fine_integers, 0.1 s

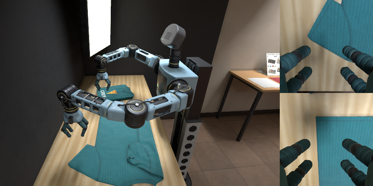R 509 -235 220, -1 0 -100, -100 0 1, 46, tips 18 -31 131, 19 31 131, -19 31 131, -19 -31 131. L 605 245 221, 0 0 -100, -100 0 0, 46, tips 19 31 131, 19 -31 131, -19 -31 131, -19 31 131. Base. Camera 385 864 778, -13 -87 -48, -99 13 4
50930,-23474,22022,22188,-22201,-98,4560,1838,-3095,13136,1857,3085,13095,-1857,3078,13109,-1857,-3072,13101,60512,24518,22068,22138,-22243,22,4551,1881,3103,13115,1857,-3067,13103,-1857,-3077,13101,-1857,3086,13096,0,0,0

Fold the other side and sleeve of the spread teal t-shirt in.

50835,-23467,22073,22195,-22204,-76,4574,1838,-3080,13140,1857,3090,13099,-1857,3096,13112,-1857,-3077,13105,60417,24539,22137,22152,-22250,44,4565,1881,3087,13119,1857,-3020,13112,-1857,-3080,13105,-1857,3088,13100,2414,-1,-1
